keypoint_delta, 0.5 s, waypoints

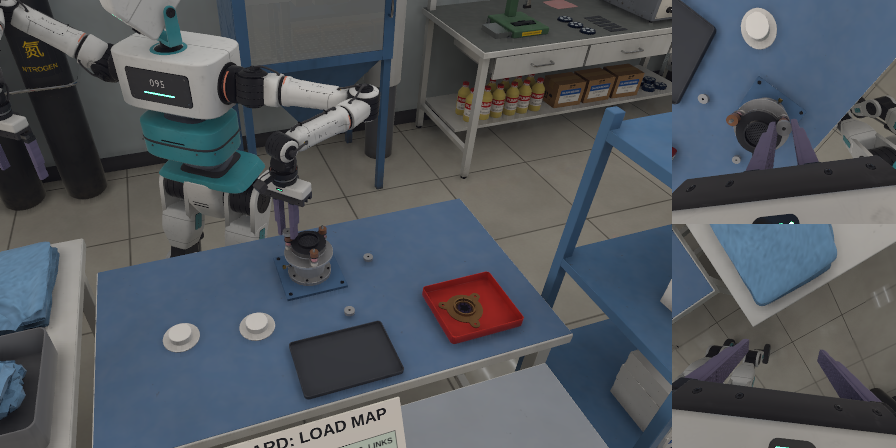R -878 842 1268, 0 100 0, -94 0 35, 128. L -129 924 1095, 0 100 0, -89 0 46, 27. Base. Camera 1068, 0 63 77, 100 0 0

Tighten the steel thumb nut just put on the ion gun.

R500500500 L500501499487500507513500493 B500500500
